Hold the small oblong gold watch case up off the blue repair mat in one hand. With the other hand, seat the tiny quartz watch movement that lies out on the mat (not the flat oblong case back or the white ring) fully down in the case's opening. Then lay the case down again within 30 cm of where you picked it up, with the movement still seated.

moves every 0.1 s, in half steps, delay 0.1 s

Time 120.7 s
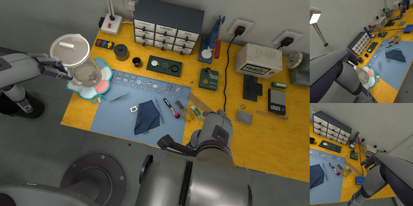C572 R537614266500600501562500579106t516488636i528615637m505616638r482616634 L434603292500600500439500421106t517512636i528385637m505384638r482384634

hold
Rm500498500
Rm500480500r501490502
Rm500458495r504459498
Rm500436476r506431479
Rm500442461r505432459
Rr503459464
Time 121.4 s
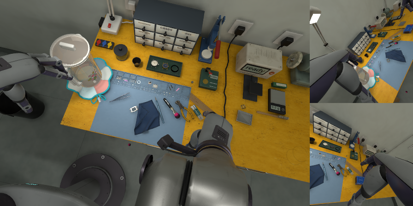C572 R537614266500600500562500579078t516488636i528615637m506550617r488548616 L434603292500600500439500421106t517512636i528385637m506384638r482384634

Rr501483474
Rr500495488
Rr500497492
Rm500499499 Lm500501500
Lm500519500r501510502
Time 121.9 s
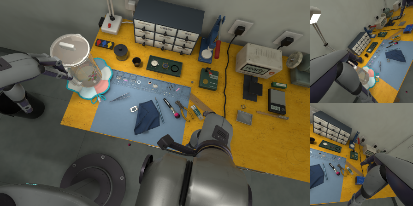C572 R537614266500600500562500579072t517488636i528615637m506537599r489531588 L434603292500600500439500421106t517512636i528385637m505385638r482384634

Lm500542495r504541499
Lm500564476r506569479
Li500501500m500559461r505568459
Lr503541463
hold
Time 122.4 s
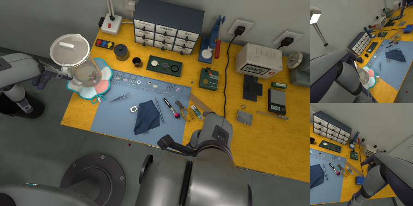C572 R537614266500600500562500579072t517488636i528615637m505536598r489530588 L434603292500600500439500421073t517512636i528386637m506460604r489463601

Lr500505490
Ri500499500 Lr500503492
R496506507t500506501i499494501
R490514518501498503500t500511501i499488501
R483522529501496503500t500512501i499486501
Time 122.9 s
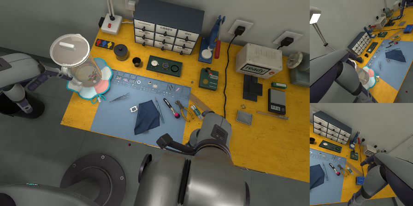C572 R536615267499600501561500579062t517494637i528608638m506536598r489530588 L434603292500600500439500421071t517512636i528386637m506463599r489469589

R480528537501496503500t500512500i499489500
R476532542501496503500t500510498i499490496
R475534544501496503500t500510493i499490490
R474534543502496504500t500511484i499488480
R476532542502496504500t500513482i499488480
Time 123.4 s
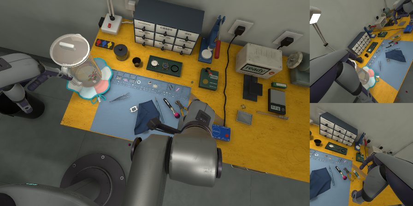C572 R529624279496600501558501581034t517512630i526589628m506536598r489530588 L434603292500600500439500421071t517512636i528386637m505463599r489469589

R476532542502496504500t500511485i499489486
R476534542502496504500t500510491i499490494
R476532539501496503500t500510495i499491498
R474534543501496503500t500511497i499489499
R475532544502496504500t500509499i500495500
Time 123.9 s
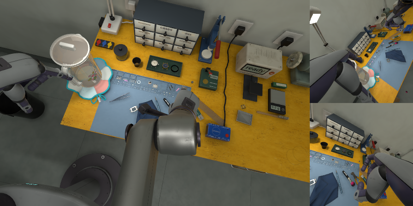C572 R523633290493600501555503583008t517530613i525572614m506536598r489530588 L434603292500600500439500421071t517512636i528386637m505463599r489469589

R476532542502496504500t500501499i500495500
R476532542502496504500t500499500
R476532542501496503500t500499500
R478532540501496503500t500503500
R476534542502496504500t500501499i500498499m500500499r500500499
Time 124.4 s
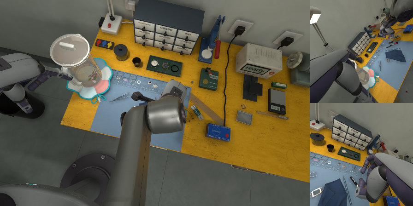C572 R516642302490599502552504586002t517533613i525567614m506536598r489530588 L434603292500600500439500421071t517512636i528386637m506463599r489469589

R476532542502496504500t500502500i500500501m500500501r500500501
R475532544502496504500t500501499i500498499m500500499r500500499
R478532540502496504500t500501500i500501500m500500501r500500501
R476534542502496504500
R476534542501496503500
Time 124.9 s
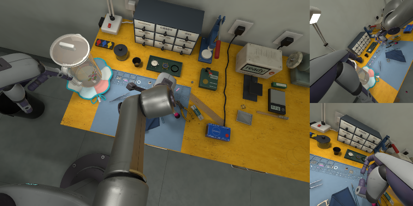C572 R509651314486599503548505588000t517535612i524566614m505536599r489530588 L434603292500600500439500421071t517512636i528386637m506463599r489469589

R479538541501496503500
R484538538502496504500
R488538533
R491538528
R494540527500500500500
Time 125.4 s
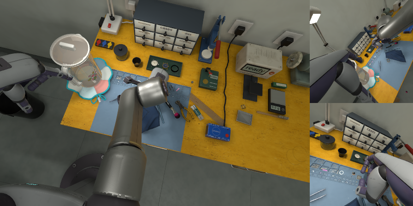C572 R505661324484599503546505589000t517535612i525567614m505536599r489530588 L434603292500600500439500421071t517512636i528386637m506463599r489469589

R496540527
R498540525
R498538521
R499532519
R501520513
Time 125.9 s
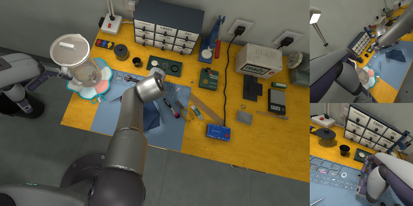C572 R504672330484599502546506589000t517535612i525567614m506536599r489530588 L434603292500600500439500421071t517512636i528386637m505463599r489469589

hold
hold
R500502500
R499508504500496500500
R500514507500494500500
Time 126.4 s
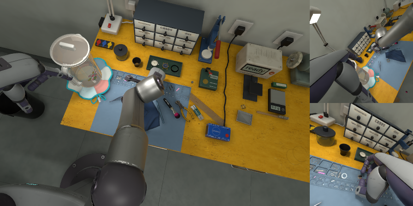C572 R504674331484599502545505589000t517535612i525567614m505536599r489530588 L434603292500600500439500421071t517512636i528386637m505463599r489469589

R500516507500494500500
R500516507500494500500
R501514506
R501512503t500502500i500498500
R501508503i500498499m500500499r500500499
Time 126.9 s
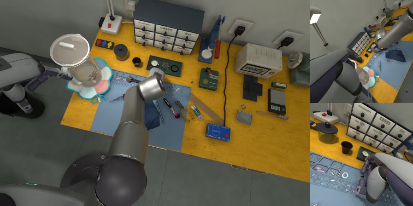C572 R504677332484599502541505591000t517535612i525567614m506536599r489530588 L434603292500600500439500421071t517512636i528386637m505463599r489469589

R501506506t501504499i500496498m500498496r500499496
Rt501507498i500495497m500498495r500498495
R502504504t501506499m500498495r500499495
R504502505t500499502i500502502m500502503r500501503
R501502506t499497502i500503503
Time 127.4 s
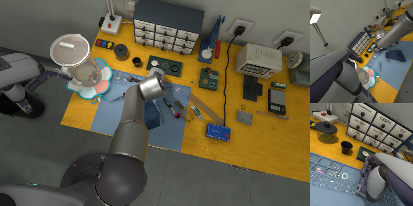C572 R504678333484599502541505591000t518539612i524563612m505535594r489529584 L434603292500600500439500421071t517512636i528386637m506463599r489469589

Ri500504503
Rt499495502i500506503
R500498500i501507503
R499492497500498500500t500495502i501508503
R501490496501492498500t500497501
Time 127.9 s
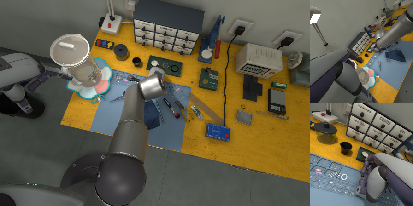C572 R504677333484599502541505591002t517534614i525567614m506537598r489530588 L434603292500600500439500421071t517512636i528386637m506463599r489469589

R502490494499486497500t500500499
R502492494498482499500t500502499i500498500
R502494494498482499500i500497499
R501496496
hold
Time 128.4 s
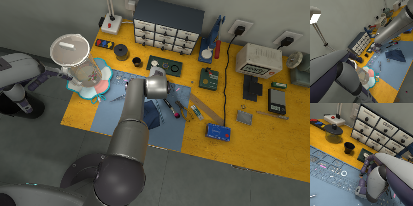C572 R505675332485599499528505596001t517535613i525568615m505537598r489530588 L434603292500600500439500421071t517512636i528386637m506463599r489469589

hold
hold
R500506507500498500500
R501512513
R502514511
R502514504
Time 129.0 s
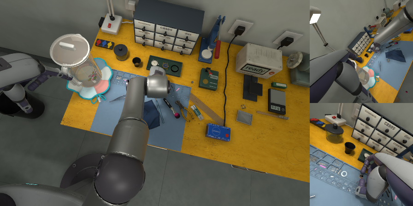C572 R505676333485599499528505596001t517535613i525568615m506537598r489530588 L434603292500600500439500421071t517512636i528386637m506463599r489469589

R502510501
Ri500501501
R501506498
Rt500499500
Rt500502500i500499502
Rt500505500i500497502
R501506496
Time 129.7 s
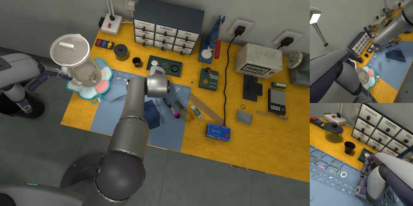C572 R505677334485599499528505596000t517536613i524565613m505537598r489530588 L434603292500600500439500421071t517512636i528386637m506463599r489469589

Rt500504500i499496501
Ri499496501
Rt500498499i500499500
R499504497497500501500t501501497i500498498m500498497r500499497
R499498497t501504496i500497497m500498495r500498495
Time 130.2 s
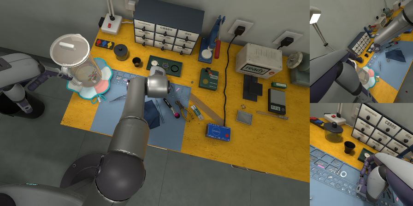C572 R505677334485599499528505596000t517538613i524561613m506537598r489530588 L434603292500600500439500421071t517512636i528386637m505463599r489469589

R498490499t501505497i500496497m500498495
R499480497t501506498i500494497m500498495r500499495
R499476494m500498495r500499495
R498474492i499493496m500498495r500499495
R497478491m500498495r500499495
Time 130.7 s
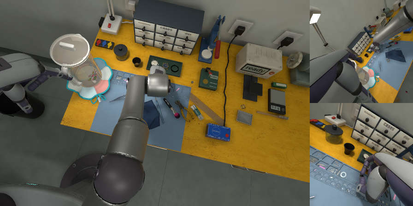C572 R505674333485599498528506596000t517540612i524562614m505534591r489528581 L434603292500600500439500421071t517512636i528386637m505463599r489469589

R500486493m500499495r500499495
Rm500499495r500499495
R500500500m500499495r500500495
hold
R500498500m500500496r500501497 L503500499500498500500t500497501i499506501
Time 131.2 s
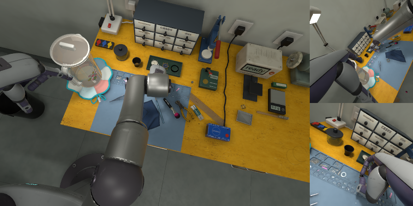C572 R505671331485599498528506596000t517540613i524562614m506531583r489527572 L434603292500600500439500421071t517512636i528386637m506463599r489469589

R498492492501494503500 L511500498499492497500t500492501i499511501
R498482482501488506500 L522500496498484492500t500489501i499514501
R496472471502484508500 L538500490499472487500t500488500i499512500
R493468464501478513500 L551500486497460483500t500489500i499511500
R492470458500476514500 L556504485496456481500t500489500i499510500
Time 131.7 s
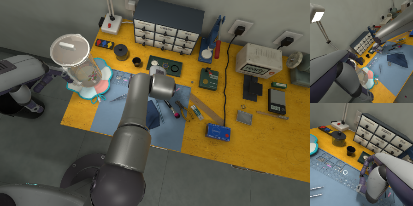C572 R504666326481598498518506598000t517540613i524562614m506531579r489528570 L440603291508600499453503412050t517499637i527402638m505463599r489469589

R492474458502474516500i499492494m500501499 L557508488499454480500t500488500i499511500
R491480460502474516500 L556516489499456480500t500489500i499511500
R491488460502474516500 L552528491498458482500t500490500i499512500
R491492460502472516500 L548538494497462483500t500490500i499512500
R492494458502472516500 L544544496498468484500t500491500i500506500
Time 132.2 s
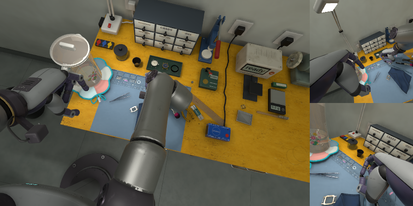C572 R501660315469595493493504600000t517540613i524562614m505532579r489528570 L456608288525597503493505400025t517483637i525420639m506463599r489469589

R491496460502474516500 L537548499497470486500t500491500i500504500
R492496458500474514500 L534552499499472487500t500499500i499506499m500501499r500501499
R492496466499478512500 L532554502498476489500t501491498i499514496m500502495r500502495
R495498472500482510500 L531554501498476489500t500497500i500500499m500500499r500501500
R497500486500490507500 L529554503500476490500i501495501m500499501r500500501
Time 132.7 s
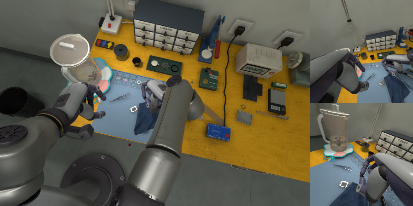C572 R498659305460591487470501595000t517540613i524562614m506532579r489528570 L466621288534593509520502402006t517472636i524434636m505465596r489470586

L531554501500476490500
Rt500505498 L529554503498478489500r500499501
L531556501498478489500
L529554503498476489500
L529554500500476490500
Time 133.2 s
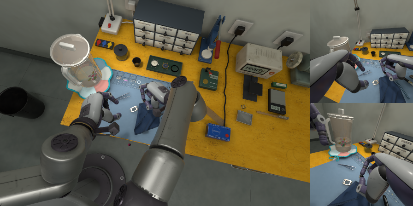C572 R498659304459590486467500594000t517539614i524561614m505532579r489528570 L475636289540590516542497409011t517472637i524426638m505463598r489469588

L527556504500476490500
L525556505498476489500
L519552508498482492500
L513548509501492496500
L511548512
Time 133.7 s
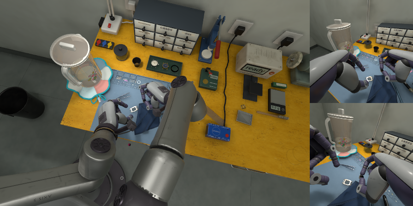C572 R498659304459590486467500594000t517539614i524560613m505532579r489528570 L481651291544587523559492419011t517472637i524426638m506463598r489469588

L508546513
L504546515500500500500
L503546517
L503542514
Rt501507496i500495497 L502532511
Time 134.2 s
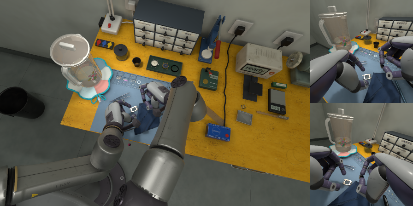C572 R498659304459590486467500594000t517539614i524560613m506532579r489528570 L483664295544587524559492420011t517472637i524426638m505463598r489469588

L500518507
L501506503
hold
hold
L495506504
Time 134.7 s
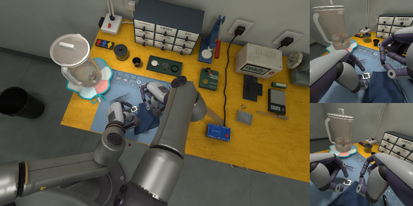C572 R498659304459590486467500594000t517539614i524561613m506532579r489528570 L483667296544586524559492420011t517472637i524426638m506463598r489469588

L490514508
L490518508498498499500
L492518504
L495516504
L498514503
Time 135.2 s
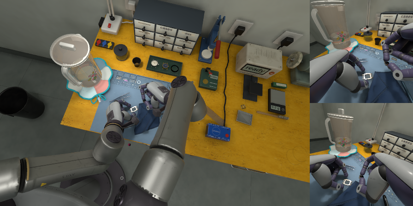C572 R498659304459590486467500594000t517539614i524561613m505532579r489528570 L481671297544587524560491420011t517472637i524426638m505463598r489469588

L500508500
hold
hold
Lt499496500i500503500
Lt499494500i499505500
Li499505500
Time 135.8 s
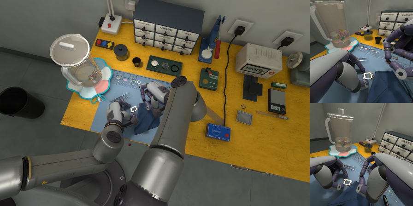C572 R498659303459590486467500594000t517539614i524561613m505532579r489528570 L481672297544586524559491420008t517470637i524429638m505463598r489469588

Lt499493500i499505500
Lt499493499i499505500
Lt499492499i499506500
Lt499491499i499506500
Lt499495499i500501500
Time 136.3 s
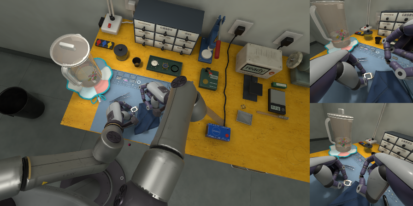C572 R498659303459590486467500594000t517539614i524561613m505532579r489528570 L481672297545586523559491420000t517465638i524436639m505463598r489469588

Lt500492497i500506497m500501499r500500498
Lt500492497i500507497m500502496r500501496
Lt499491497i499508497m500502495r500502495
Lm500502495r500501495
Lt499494499i500505499m500502495r500501495
